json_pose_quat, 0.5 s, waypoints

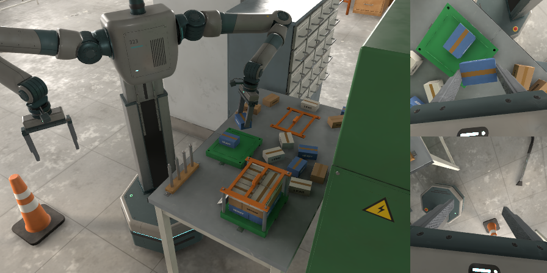R 382 -465 283, 0 0 -100, 0 -100 0, 128. L 335 359 117, -3 -15 -99, -99 16 0, 84. Base. Camera 1507 -358 1070, -73 32 -61, 43 90 -4
{"right": {"position": [0.382, -0.465, 0.283], "rotation": [0.001, -1.000, 0.000, 0.001], "gripper": 0.128}, "left": {"position": [0.335, 0.359, 0.117], "rotation": [0.060, 0.645, -0.761, 0.049], "gripper": 0.084}, "base": [0.000, 0.000, 0.000]}

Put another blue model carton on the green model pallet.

{"left": {"position": [0.394, 0.219, 0.117], "rotation": [0.039, 0.859, -0.506, 0.070], "gripper": 0.071}}
